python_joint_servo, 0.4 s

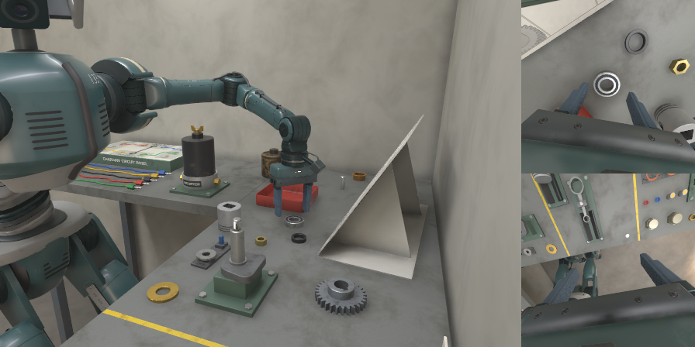R joints 3 123 20 109 -51 98 -154, 331 -368 348, 0 0 -100, 0 -100 0, 110. L joints 92 61 -106 99 89 -76 -8, 456 329 43, -1 -1 -100, -71 -71 1, 69. Torso joints 352. Base. Camera 709 -505 406, -36 89 -29, 93 38 -1
right.servo_j([0.052, 2.142, 0.345, 1.895, -0.896, 1.715, -2.679])
right.gripper.move(0.110)
left.servo_j([1.602, 1.068, -1.852, 1.723, 1.557, -1.322, -0.134])
left.gripper.move(0.069)
torso.move(0.352)
base.move(0.000, 0.000, 0.000)

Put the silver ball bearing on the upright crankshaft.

left.servo_j([1.592, 1.060, -1.854, 1.714, 1.550, -1.311, -0.130])
left.gripper.move(0.070)
